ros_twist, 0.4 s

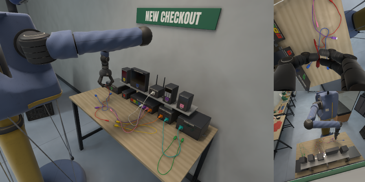R 599 -35 202, 0 0 -100, -89 46 0, 0, tips 0 -13 158, 15 7 160, -15 12 160. Base. Camera -146 -1050 787, 68 58 -45, 67 -74 6

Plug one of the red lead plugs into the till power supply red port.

twist: {linear: {x: 0.165, y: -0.097, z: -0.147}, angular: {x: 0.00, y: 0.01, z: -0.88}}
gripper: {position: 0.000}
thumb: {thumb_x: 0.000, thumb_y: 0.000, thumb_z: 0.000}
index: {index_x: 0.000, index_y: 0.000, index_z: 0.000}
middle: {middle_x: 0.000, middle_y: 0.000, middle_z: 0.000}
cmd_vel: {linear: {x: 0.000, y: 0.000}, angular: {z: 0.000}}
